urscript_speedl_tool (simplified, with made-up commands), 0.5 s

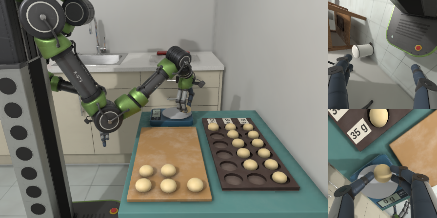R 87 420 1055, 0 100 0, -52 0 -86, 33, tips 0 -26 145, 12 25 146, -12 24 146. L -308 638 1163, 20 76 -62, -24 65 72, 126, tips 0 75 145, 12 -74 147, -12 -74 147. Base. Camera 1351, -1 38 93, 100 2 0

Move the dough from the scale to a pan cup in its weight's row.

right: speedl(in_tool([0.219, 0.080, 0.009, 0.00, 0.01, -0.02]), a=5)
right: rq_move(221)
right: set_thumb([0.000, 0.003, 0.000])
right: set_index([0.000, -0.006, -0.001])
right: set_middle([0.000, -0.006, -0.001])
left: speedl(in_tool([0.000, 0.000, 0.000, 0.00, 0.00, 0.00]), a=5)
left: rq_move(0)
left: set_thumb([0.000, 0.000, 0.000])
left: set_index([0.000, 0.000, 0.000])
left: set_middle([0.000, 0.000, 0.000])
set_base([0.000, 0.000, 0.000])
